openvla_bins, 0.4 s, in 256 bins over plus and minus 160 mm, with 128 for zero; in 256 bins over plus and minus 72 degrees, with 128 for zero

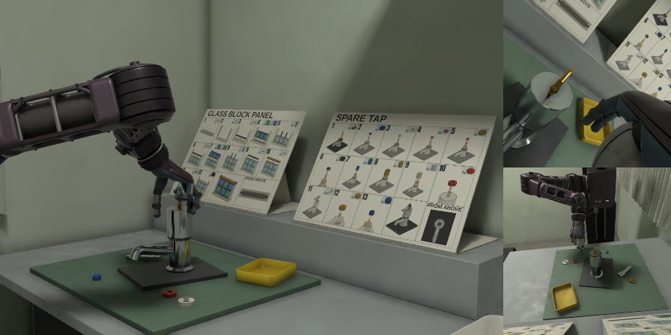R -161 91 1225, -1 99 12, 83 -6 56, 65, tips 12 0 104, 20 78 105, 5 78 105, -9 34 56, -18 33 50. Camera 1202, 1 -99 -11

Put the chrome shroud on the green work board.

128 88 170 128 133 128 207 128 128 128 128 128 128 128 128 128 128 128 128 128 128 128
